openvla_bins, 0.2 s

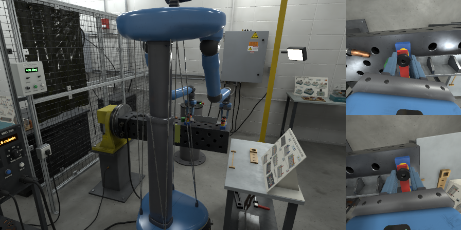R 441 17 1784, -1 95 31, 97 9 -24, 35. L 156 -14 1873, -1 95 32, 84 18 -51, 35. Base. Camera 791, 1 -95 -31

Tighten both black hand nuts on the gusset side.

128 128 128 128 129 129 127 128 128 128 128 129 128 127 128 128 128
